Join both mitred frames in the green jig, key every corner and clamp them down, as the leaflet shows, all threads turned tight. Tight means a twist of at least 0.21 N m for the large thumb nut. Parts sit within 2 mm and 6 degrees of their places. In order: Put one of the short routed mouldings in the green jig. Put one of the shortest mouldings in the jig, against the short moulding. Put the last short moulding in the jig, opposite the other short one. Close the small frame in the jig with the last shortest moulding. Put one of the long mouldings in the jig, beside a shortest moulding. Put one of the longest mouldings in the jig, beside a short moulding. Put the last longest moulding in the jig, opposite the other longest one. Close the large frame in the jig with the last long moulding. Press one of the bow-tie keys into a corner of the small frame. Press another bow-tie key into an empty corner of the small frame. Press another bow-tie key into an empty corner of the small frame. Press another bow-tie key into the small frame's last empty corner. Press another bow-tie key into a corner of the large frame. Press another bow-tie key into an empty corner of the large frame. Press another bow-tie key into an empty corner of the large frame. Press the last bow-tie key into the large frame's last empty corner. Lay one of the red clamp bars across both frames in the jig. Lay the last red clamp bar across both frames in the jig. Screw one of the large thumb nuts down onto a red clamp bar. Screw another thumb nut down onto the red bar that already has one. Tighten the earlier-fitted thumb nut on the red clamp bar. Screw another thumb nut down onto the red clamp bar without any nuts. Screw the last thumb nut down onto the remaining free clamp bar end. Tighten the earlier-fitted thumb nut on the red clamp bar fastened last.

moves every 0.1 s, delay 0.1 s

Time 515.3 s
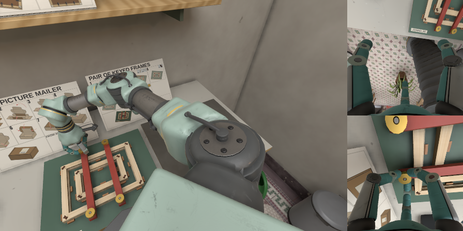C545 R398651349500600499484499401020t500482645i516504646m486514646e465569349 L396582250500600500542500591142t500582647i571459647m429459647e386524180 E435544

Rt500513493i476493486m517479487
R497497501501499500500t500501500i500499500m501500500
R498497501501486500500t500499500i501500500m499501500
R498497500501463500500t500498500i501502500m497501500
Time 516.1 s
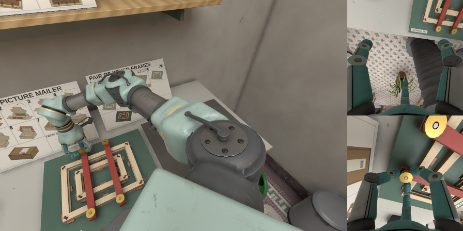C545 R398651350500600500555500416031t500477645i522507647m482517647e465567348 L396582250500600500542500591142t500582647i571459647m429459647e387524180 E435544

R502498498500429500500i498499499
R501498499500428500500
R501498499500441500500t500499500i502502500m499500500
R501498499500463500500t500499500
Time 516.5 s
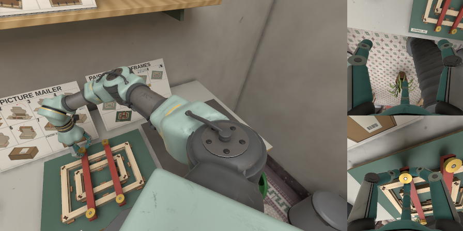C545 R398651350500600500598500483029t500479645i521507646m481517647e464565348 L396582250500600500542500591142t500582647i571459647m429459647e387524180 E435544

Rt500498500i502503500m498498500
Rt500498501i501503500m498497500
Rt500497501i500503500m498497500
Ri500503500
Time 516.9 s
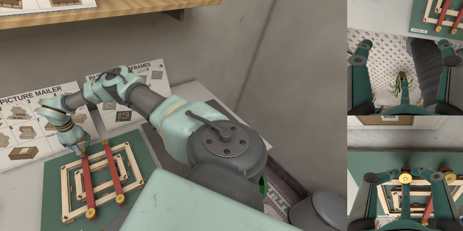C545 R398651350500600500600500496033t500476646i522511646m479514647e464565348 L396582250500600500542500591142t500582647i571459647m429459647e387524180 E435544

Rt500503501i496500501m503496500
R502498498i496499500m504496500
R503498498500501500500t500505500i496498500
R503498499501502500500t500506500i495497500m500499500
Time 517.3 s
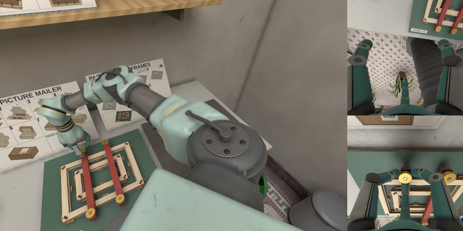C545 R398651349500600499600500496027t500479647i519511647m481511647e464565348 L396582250500600500542500591142t500582647i571459647m429459647e387524180 E435544

Rt500506500
R502499499500502500500t500506497i493497497m508496496
R502499499500505500500t500516491i480489488m523487487
R502499499500517500500t500524485i471484479m532482478
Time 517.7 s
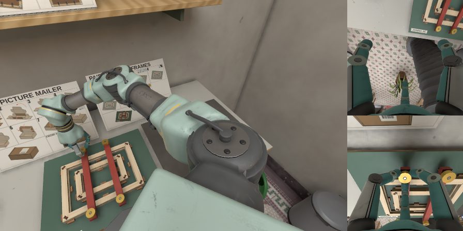C545 R399651350500600500600500493023t500481647i517509646m482511646e465565348 L396582250500600500542500591142t500582647i571459647m429459647e387524180 E435544

R502498499500527500500t500522488i474486482m528483482
R502498499500525500500t500523487i472487481m528482480
Rt500525485i467488477m529478477
Rt500528483i463488474m530475474
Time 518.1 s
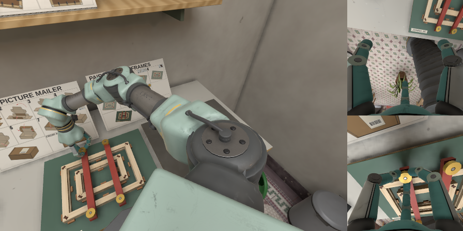C545 R398651349500600500595500469022t500482646i519504646m486514646e465565348 L396582250500600500542500591142t500582647i571459647m429459647e387524180 E435544

Rt500529482i461489472m531473472
Rm530472472
Ri461490472m530471472
R502497499500510500500
R502497500500526500500i460492472m530470472
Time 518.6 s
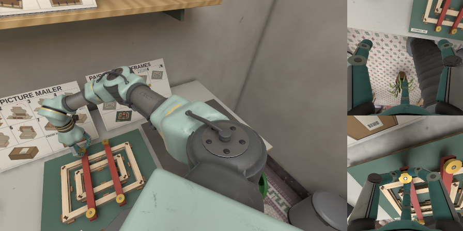C545 R398651349500600500595500468021t500483646i518504645m486514646e465565348 L396582250500600500542500591142t500582647i571459647m429459647e387523180 E435544

R502497500500532500500
R502497500501524500500i460493472m529469471
R502497499501512500500
hold
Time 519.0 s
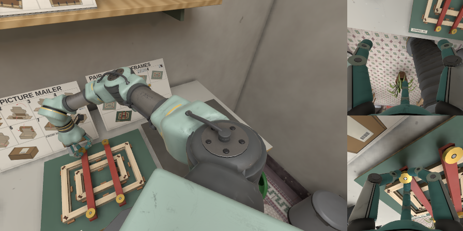C545 R398651349500600500582500442021t500483646i518504645m486514646e465566348 L396582250500600500542500591142t500582647i571459647m429459647e387523180 E435544

Rt501529482i460494473m529468471
hold
R502497499500502500500t501529482i459495473m528467471
R502497500500509500500
